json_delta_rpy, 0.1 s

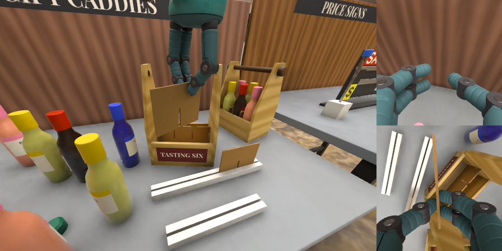R 416 -125 236, 13 3 -99, 94 31 13, 0, tips 0 -9 145, 12 5 146, -12 5 146. L 659 263 331, 91 9 -41, 10 -99 0, 22, tips 0 20 145, 12 -19 147, -12 -19 146. Base. Head -22 29. Camera 193 -34 282, 81 -33 -48, -37 -93 0

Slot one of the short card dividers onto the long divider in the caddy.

{"right": {"position": {"x": 10.8, "y": -0.9, "z": 13.4}, "rotation": {"roll": -0.8, "pitch": -3.2, "yaw": 5.9}}}
